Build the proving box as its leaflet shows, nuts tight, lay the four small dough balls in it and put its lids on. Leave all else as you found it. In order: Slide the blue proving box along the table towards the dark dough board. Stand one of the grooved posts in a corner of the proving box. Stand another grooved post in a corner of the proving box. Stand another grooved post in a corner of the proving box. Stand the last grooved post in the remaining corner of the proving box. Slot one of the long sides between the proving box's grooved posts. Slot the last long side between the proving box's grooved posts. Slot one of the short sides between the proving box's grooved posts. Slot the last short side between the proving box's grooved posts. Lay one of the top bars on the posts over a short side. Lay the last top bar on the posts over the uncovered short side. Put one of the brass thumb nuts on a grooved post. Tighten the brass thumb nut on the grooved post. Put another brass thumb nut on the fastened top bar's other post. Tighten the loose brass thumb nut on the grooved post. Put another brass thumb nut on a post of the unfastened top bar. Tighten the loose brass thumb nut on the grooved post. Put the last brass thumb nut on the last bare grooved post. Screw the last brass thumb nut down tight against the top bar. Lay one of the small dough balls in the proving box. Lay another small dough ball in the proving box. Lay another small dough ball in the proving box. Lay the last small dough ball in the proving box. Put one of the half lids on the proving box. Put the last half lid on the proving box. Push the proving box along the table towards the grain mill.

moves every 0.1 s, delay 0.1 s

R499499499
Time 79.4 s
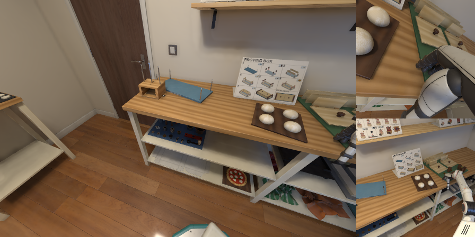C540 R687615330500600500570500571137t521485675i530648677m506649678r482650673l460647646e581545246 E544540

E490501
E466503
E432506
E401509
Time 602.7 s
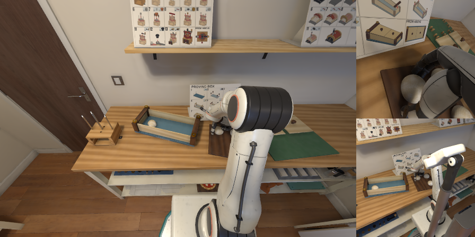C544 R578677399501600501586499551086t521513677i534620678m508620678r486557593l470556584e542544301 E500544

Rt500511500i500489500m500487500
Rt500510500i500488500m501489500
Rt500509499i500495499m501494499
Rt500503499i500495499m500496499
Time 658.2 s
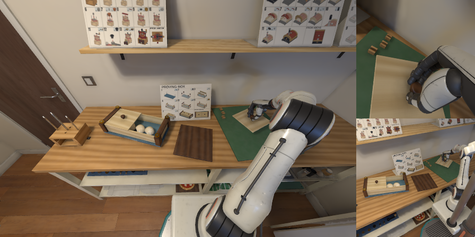C544 R637655411502600502500498600019t521546676i534583677m509590677r486561579l469560572e576556304 E500544

R431493493499476502500
R431493493499476502500
R431492493499476502500
R431493494499476502500
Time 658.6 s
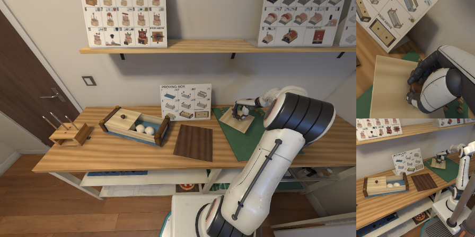C544 R608652409502600502465498594019t521546676i534583677m509590677r486561579l469560572e567549301 E500544

R431493494499476502500
R431493493499476502500
R430492493499476502500
R431492493499476501500
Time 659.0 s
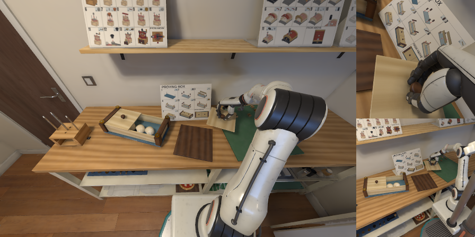C544 R579649408501600502435499576019t521546676i534583677m509590677r486561579l469560572e559546300 E500544

R431493494499476501500
R431493494499476502500
R431492494499476502500
R431492493499476502500
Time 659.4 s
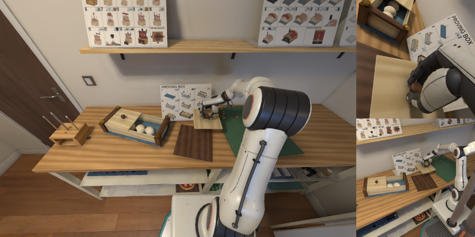C544 R549647406500600502413499549019t521546676i534583677m509590677r486561579l469560572e551545301 E500544

R432493493500476502500
R431493494500476502500
R432493494499477501500
R431493494499476501500
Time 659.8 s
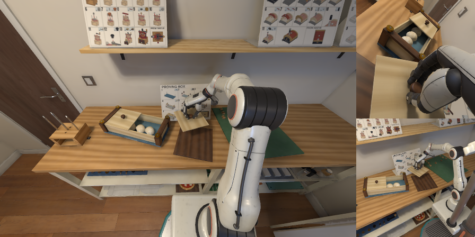C544 R520644404499600502401499515019t521546676i534583677m509590677r486561579l469560572e543546305 E500544

R431493494500476501500
R432492494500476502500
R433492493499477501500
R432493493499477501500
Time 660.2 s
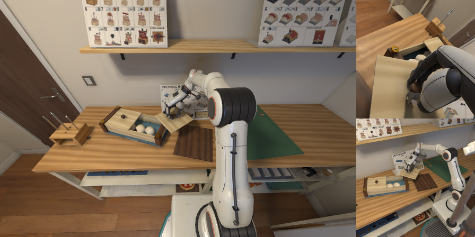C544 R491641402499600502402499479019t521546676i534583677m509590677r486561579l469560572e532552313 E500544

R432494494500477501500
R440495495500479501500
R445495496500481501500
R453501499500485502500
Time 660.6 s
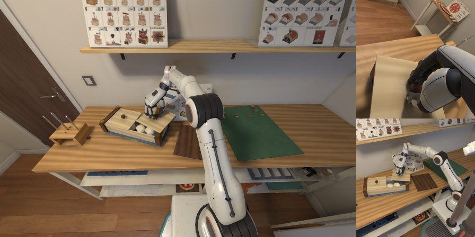C544 R462639400499600501415499447019t521546676i534583677m509590677r486561579l469560572e518564323 E500544

R464513504500490501500
R474521507500493501500
R485524506500496501500
R496521502
